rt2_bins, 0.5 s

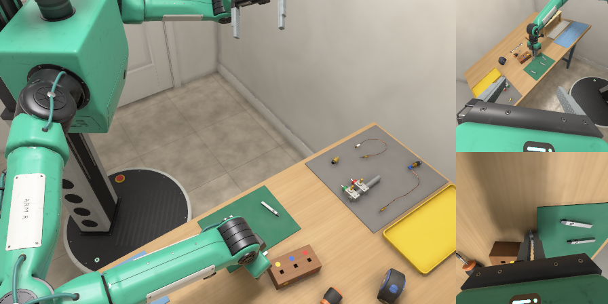R 534 -431 17, 22 19 -96, -65 76 1, 7. L 536 1 400, 3 -76 -65, -88 29 -39, 110. Camera 483 -776 842, -2 65 -76, 100 2 -1

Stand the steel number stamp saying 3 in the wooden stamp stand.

0 128 128 146 127 129 128 255 128 128 128 128 128 128 0
